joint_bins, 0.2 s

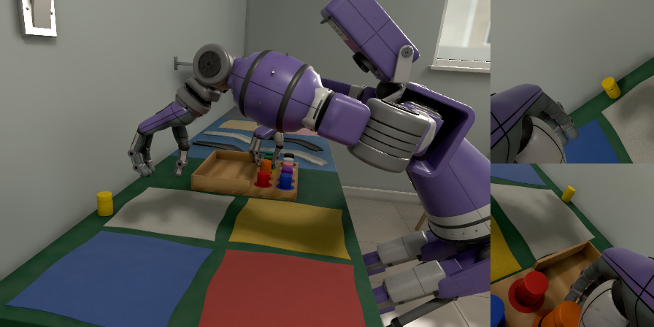R joints 136 27 -93 128 61 -75 77, 451 42 78, 0 0 -100, 87 49 0, 27, tips 15 26 124, 21 69 125, 4 67 126, -12 63 122. L joints 146 76 -92 87 83 -70 17, 582 456 163, 0 0 -100, -100 -9 0, 39, tips 15 -20 124, 21 -74 125, 4 -74 125, -12 -75 122. Torso joints 238. Base. Camera 288 1063 385, 21 -93 -29, -97 -23 6

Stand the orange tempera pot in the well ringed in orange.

127 128 127 128 126 128 128 32 128 128 128 128 128 128 128 127 128 128 128 128 128 128 128 128 128 128 128 105 128 128 128 128 128 128 128 128 128 128 128 128 128 128 128 128
